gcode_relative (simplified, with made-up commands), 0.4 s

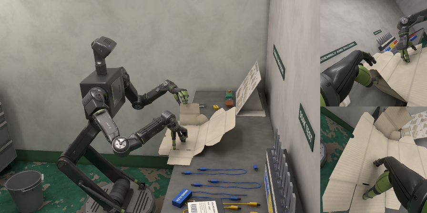R 482 -134 22, 10 -14 -99, 29 95 -10, 96, tips 15 -12 123, 24 106 124, 7 105 125, -10 40 66, -21 39 60. L 474 157 147, 44 -55 -71, -45 55 -70, 43, tips 14 -19 124, 24 -77 125, 6 -77 125, -10 -40 66, -21 -39 59. Base. Camera 780 -1768 992, -21 89 -40, 98 20 -7

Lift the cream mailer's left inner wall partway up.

T1 G91 G1 X-0.5 Y0.7 Z0.4
T1 M100 (middle) -0.4 1.4 -0.3
T2 G91 G1 X-37.9 Y56.6 Z-45.5 A0.0 B0.0 C0.0 S45.1
T2 M100 (thumb) 1.2 2.6 0.3
